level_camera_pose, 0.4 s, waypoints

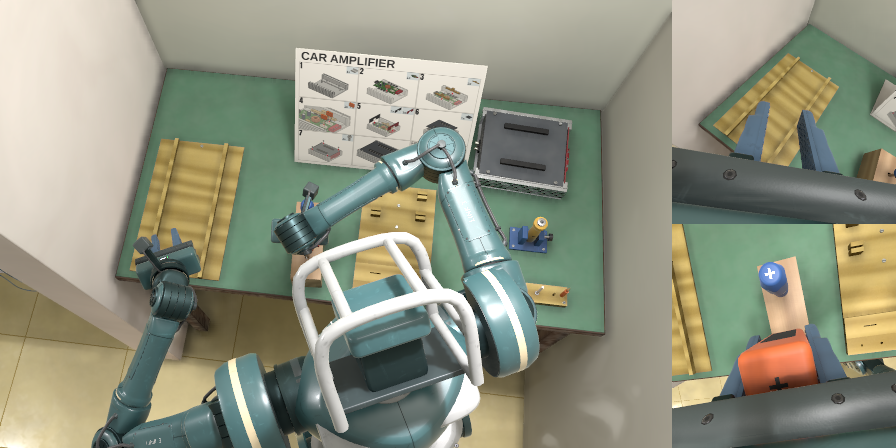R -88 1327 489, 2 93 37, 100 1 -6, 42. L -362 1257 448, -28 58 77, 94 0 34, 30. Base. Camera 1539, -1 93 35, 100 2 0
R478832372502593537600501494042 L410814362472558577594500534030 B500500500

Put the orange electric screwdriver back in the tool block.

R478841372502593537600501494032
